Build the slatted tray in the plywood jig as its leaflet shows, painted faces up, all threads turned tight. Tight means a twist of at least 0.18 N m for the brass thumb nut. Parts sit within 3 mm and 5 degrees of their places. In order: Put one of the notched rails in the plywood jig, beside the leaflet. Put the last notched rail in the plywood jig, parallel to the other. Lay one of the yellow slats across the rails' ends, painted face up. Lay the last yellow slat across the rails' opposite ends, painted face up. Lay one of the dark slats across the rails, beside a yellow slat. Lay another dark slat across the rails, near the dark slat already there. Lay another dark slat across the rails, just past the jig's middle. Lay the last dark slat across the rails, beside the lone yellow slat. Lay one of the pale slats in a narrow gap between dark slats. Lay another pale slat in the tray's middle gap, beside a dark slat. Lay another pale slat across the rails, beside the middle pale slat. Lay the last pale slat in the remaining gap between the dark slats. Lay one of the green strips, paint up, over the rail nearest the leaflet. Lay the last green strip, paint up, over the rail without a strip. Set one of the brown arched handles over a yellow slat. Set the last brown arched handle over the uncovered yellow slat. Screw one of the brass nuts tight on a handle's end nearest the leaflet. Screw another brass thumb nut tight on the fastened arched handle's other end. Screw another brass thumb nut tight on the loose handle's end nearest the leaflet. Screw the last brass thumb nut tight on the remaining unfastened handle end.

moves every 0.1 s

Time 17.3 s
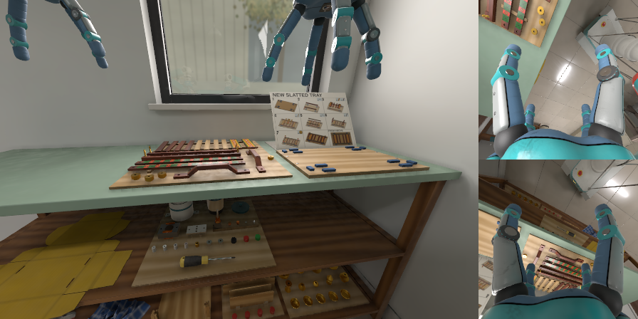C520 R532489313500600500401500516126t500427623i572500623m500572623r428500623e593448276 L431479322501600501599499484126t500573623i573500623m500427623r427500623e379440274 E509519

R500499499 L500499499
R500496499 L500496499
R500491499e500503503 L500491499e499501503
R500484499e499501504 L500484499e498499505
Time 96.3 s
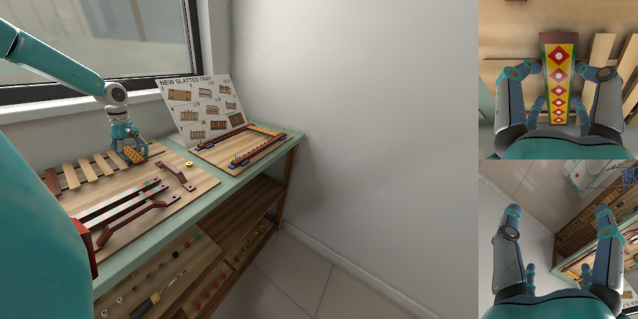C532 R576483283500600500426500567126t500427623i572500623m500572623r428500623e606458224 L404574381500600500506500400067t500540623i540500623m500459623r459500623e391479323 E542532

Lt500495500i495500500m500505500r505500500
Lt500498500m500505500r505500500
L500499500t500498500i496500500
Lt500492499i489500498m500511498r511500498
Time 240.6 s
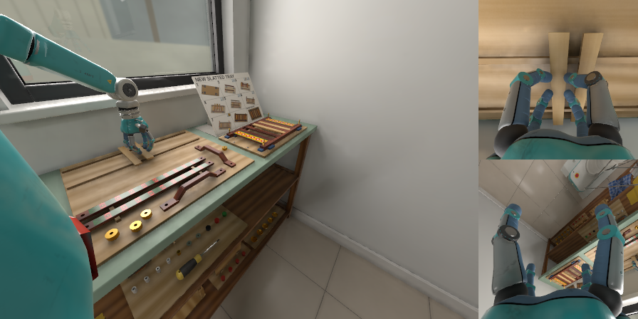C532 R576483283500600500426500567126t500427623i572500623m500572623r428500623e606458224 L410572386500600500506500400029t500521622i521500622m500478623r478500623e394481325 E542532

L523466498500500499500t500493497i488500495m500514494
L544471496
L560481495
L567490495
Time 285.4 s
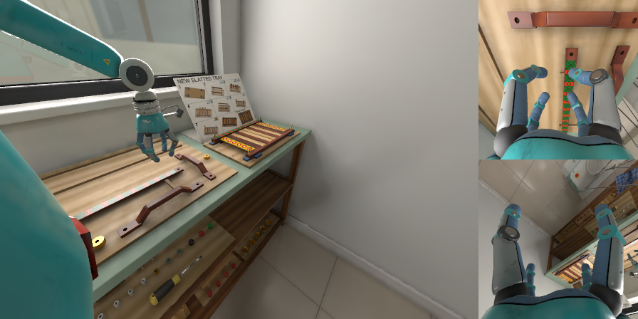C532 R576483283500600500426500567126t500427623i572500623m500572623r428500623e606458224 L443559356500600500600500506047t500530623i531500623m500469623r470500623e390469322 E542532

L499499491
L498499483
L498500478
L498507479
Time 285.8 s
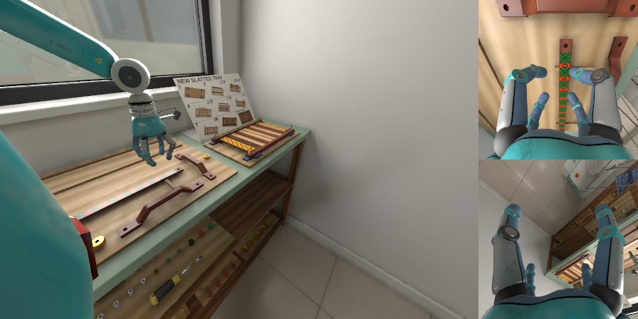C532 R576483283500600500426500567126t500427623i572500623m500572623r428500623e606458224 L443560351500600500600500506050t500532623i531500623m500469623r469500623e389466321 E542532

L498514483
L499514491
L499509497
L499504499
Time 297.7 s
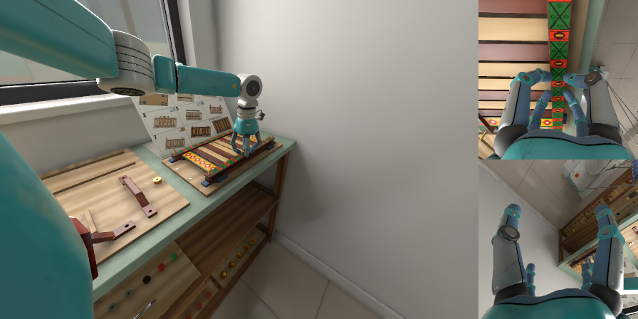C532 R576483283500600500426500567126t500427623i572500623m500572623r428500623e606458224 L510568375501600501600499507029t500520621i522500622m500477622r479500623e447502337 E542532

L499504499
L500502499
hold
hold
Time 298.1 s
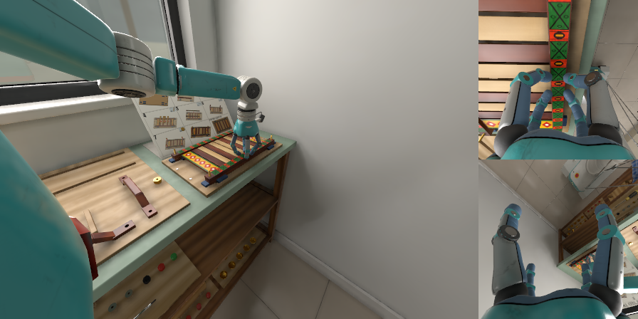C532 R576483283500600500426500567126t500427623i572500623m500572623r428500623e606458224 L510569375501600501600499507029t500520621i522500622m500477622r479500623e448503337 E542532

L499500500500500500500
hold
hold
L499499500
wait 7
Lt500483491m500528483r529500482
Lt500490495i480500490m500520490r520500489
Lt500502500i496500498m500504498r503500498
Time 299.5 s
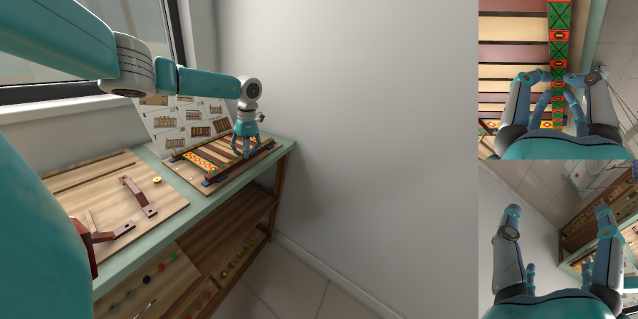C532 R576483283500600500426500567126t500427623i572500623m500572623r428500623e606458224 L510569375501600501600499507029t500520621i522500622m500477622r479500623e448503337 E542532

Lt500510502i507500501m500493501r492500501
Lt500511502i509500501m500491501r490500501
L500499499t500511502i511500501m500490501r490500501
Lt500504500i505500500m500495500r495500500
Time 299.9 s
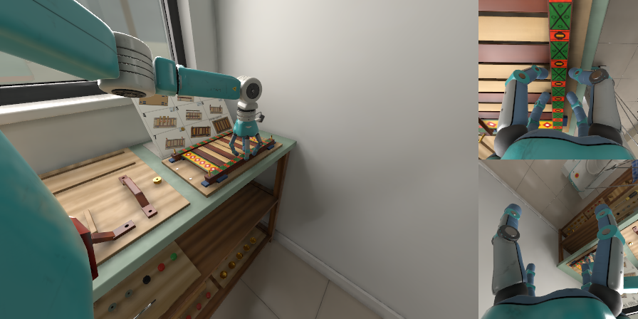C532 R576483283500600500426500567126t500427623i572500623m500572623r428500623e606458224 L510570375501600501600499507048t500531623i530500623m500469623r470500623e448503337 E542532

Lt500501500m500499500r499500500
L500497499t500499500
L500493499t500499500
L497487498499502501500
L489479492499507501500
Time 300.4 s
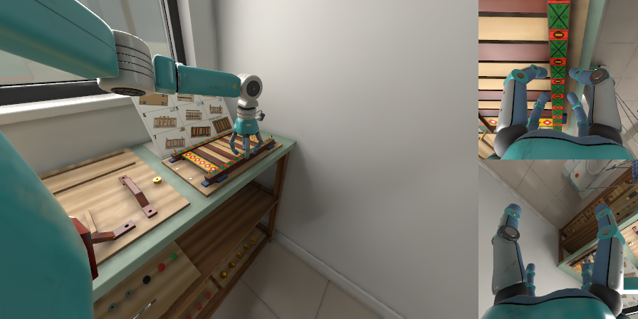C532 R576483283500600500426500567126t500427623i572500623m500572623r428500623e606458224 L509567374500600500600500506048t500531623i531500623m500469623r469500623e447502337 E542532

L478476485500513500500
L462481475500523500500
L451488467499530500500
L445493462499534500500
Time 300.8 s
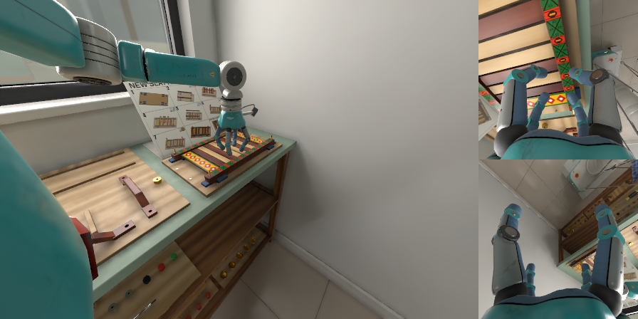C532 R576483283500600500426500567126t500427623i572500623m500572623r428500623e606458224 L495560365500600501597500475048t500531623i531500623m500469623r470500623e428496338 E542532

L443496460499536500500
L442498460499536500500
L442498461499536500500
L442498461499536500500
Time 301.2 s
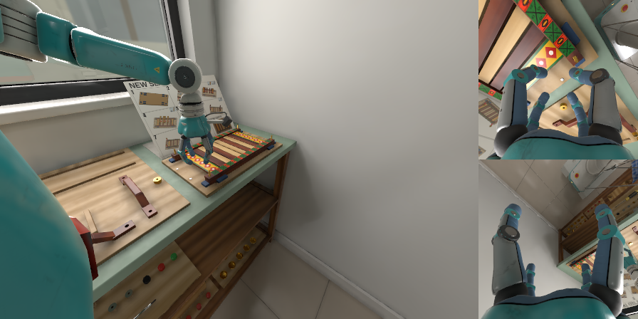C532 R576483283500600500426500567126t500427623i572500623m500572623r428500623e606458224 L470559348500600501571501430048t500531623i531500623m500469623r470500623e403484331 E542532

L443498461499536500500
L445499461499535500500
L448501464499533500500
L456503469499528500500
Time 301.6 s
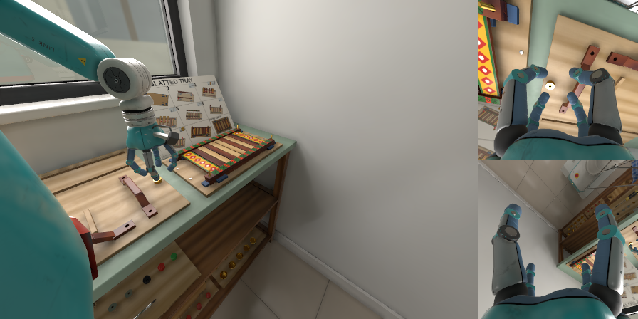C532 R576483283500600500426500567126t500427623i572500623m500572623r428500623e606458224 L447560332500600501527501404048t500531623i531500623m500469623r470500623e390463321 E542532

L466505476499521500500
L479507486499513500500
L490508494499506500500
L497505498
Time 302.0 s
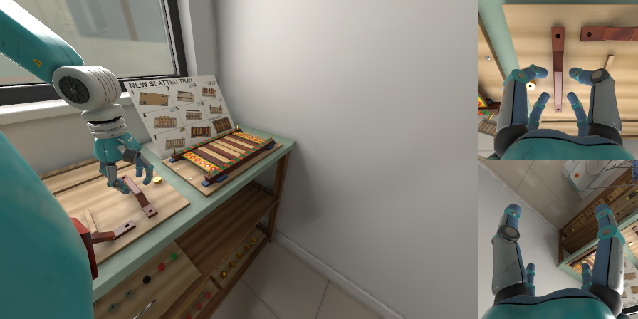C532 R576483283500600500426500567126t500427623i572500623m500572623r428500623e606458224 L437563326500600500505500400048t500531623i531500623m500469623r470500623e388457318 E542532

L499501499500500500500
hold
hold
L499501501t500499500i499500500m500501500r502500500
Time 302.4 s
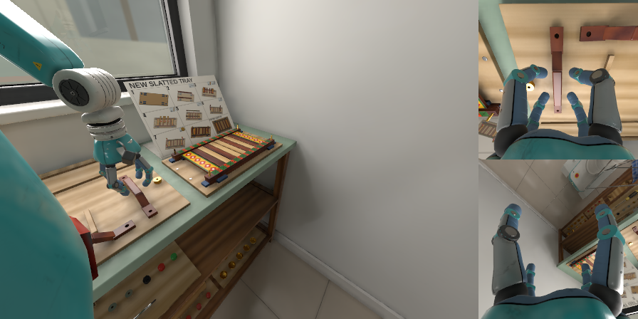C532 R576483283500600500426500567126t500427623i572500623m500572623r428500623e606458224 L437564326500600500505500400048t500531623i531500623m500469623r470500623e388457318 E542532

L498503502t500495499i494500499m500507498r507500498
L498507502t500499500i500500501m500501500r501500500
L497510502i500500501r499500500
L498512501500499500500
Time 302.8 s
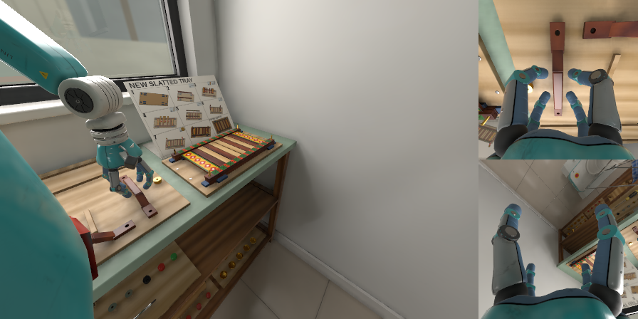C532 R576483283500600500426500567126t500427623i572500623m500572623r428500623e606458224 L436567327500600500505500400044t500529623i529500623m500471623r472500623e388460318 E542532

L499512500i501500500
L499509500
L500505500
hold
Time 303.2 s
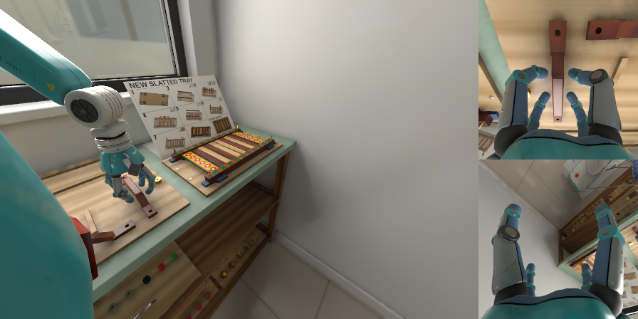C532 R576483283500600500426500567126t500427623i572500623m500572623r428500623e606458224 L436571327500600499506499400045t500529623i530500623m500471623r471500623e387464319 E542532

hold
hold
Lt500495500i495500500m500504500r504500500
hold
Lt500495500i494500500m500505500r504500500
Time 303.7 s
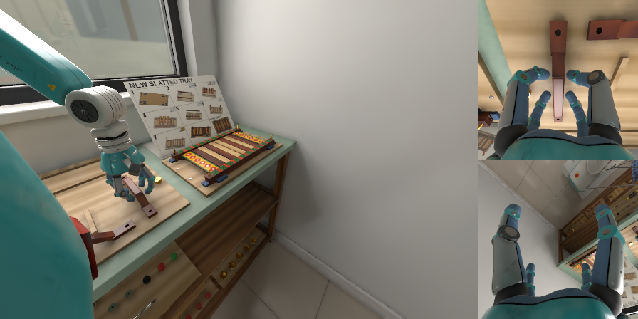C532 R576483283500600500426500567126t500427623i572500623m500572623r428500623e606458224 L436571327500600500506500400038t500525623i526500623m500474623r474500623e387465319 E542532

Lt500495500i494500500m500505500r504500500
Lt500495500i494500500m500504500r504500500
Lt500495500i494500500m500505500r504500500
Lt500495500i494500500m500505500r504500500
Lt500501500i499500499m500505500r504500500
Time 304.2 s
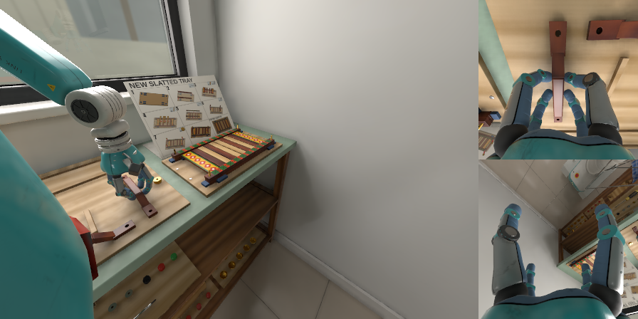C532 R576483283500600500426500567126t500427623i572500623m500572623r428500623e606458224 L436571327500600500506500400028t500520623i521500624m500479623r478500623e387465319 E542532

Lt500501500i500500499m500499500r505500500
Lt500495498i492500497m500506498r505500498
Lt500485494i479500491m500518491r516500492
Lt500478488i470500482m500528483r526500484
L499496500t500477486i468500479m500530480r529500481
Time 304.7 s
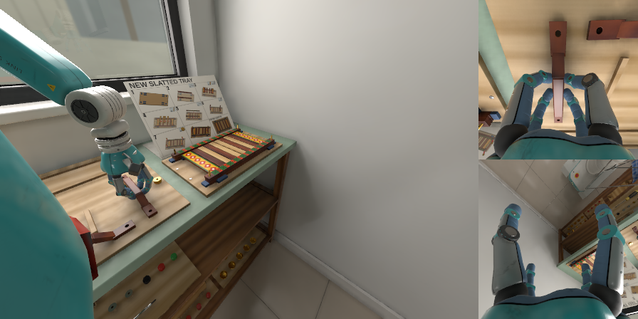C532 R576483283500600500426500567126t500427623i572500623m500572623r428500623e606458224 L436571327500600500506500400022t500518623i518500623m500482622r482500622e387465319 E542532

L499490499501500500500t500478487m500529481
L502480501
L506470505
L516466517
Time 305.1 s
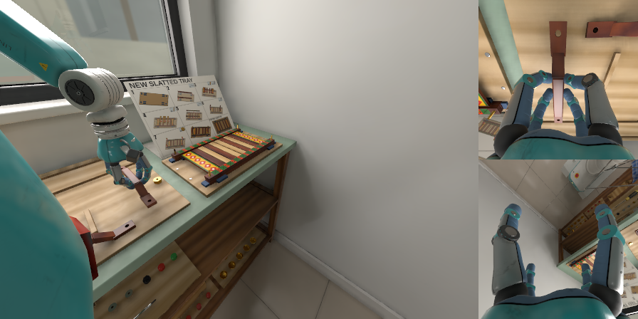C532 R576483283500600500426500567126t500427623i572500623m500572623r428500623e606458224 L438562329500600501506501400022t500517623i518500623m500482622r482500622e388458318 E542532

L530470531
L541480542
L547491547
L549497549
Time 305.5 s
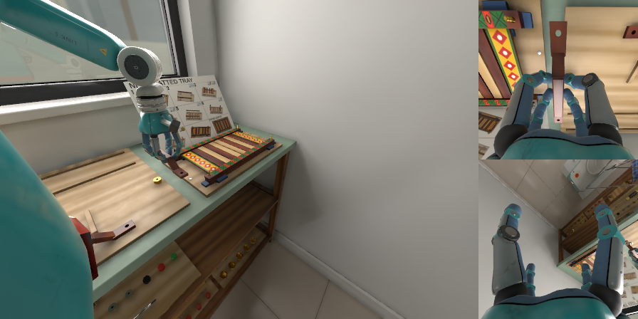C532 R576483283500600500426500567126t500427623i572500623m500572623r428500623e606458224 L453555344500600500506500400022t500517623i518500623m500482622r482500622e392467324 E542532

L549499549
L549499548
L549499548
L548499549
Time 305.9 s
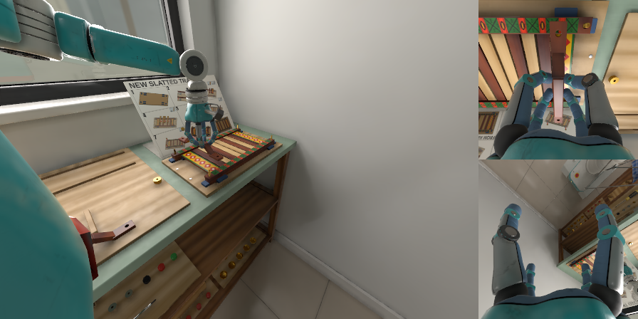C532 R576483283500600500426500567126t500427623i572500623m500572623r428500623e606458224 L477555368500600500506499400022t500517623i518500623m500482622r482500622e410486334 E542532

L547500548
L542499542
L535499536
L526499527
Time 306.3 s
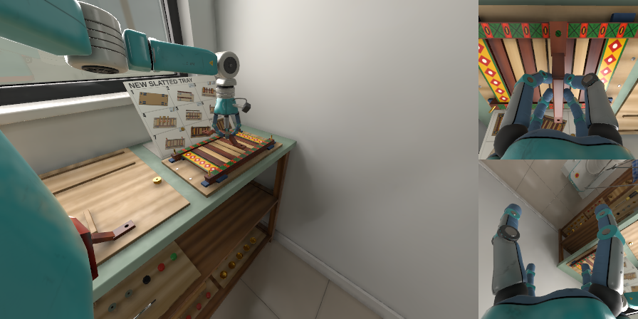C532 R576483283500600500426500567126t500427623i572500623m500572623r428500623e606458224 L493555383500600499506499400022t500517623i518500623m500482622r482500622e435492340 E542532

L516499517
L507499509
L502499504
hold
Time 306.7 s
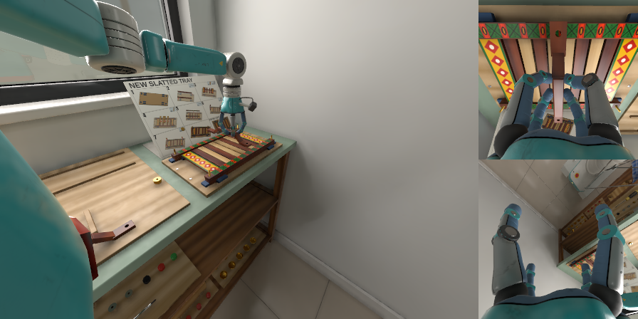C532 R576483283500600500426500567126t500427623i572500623m500572623r428500623e606458224 L498555388500600500506500400022t500517623i518500623m500482622r482500622e443492341 E542532

hold
hold
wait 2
L498498498
hold
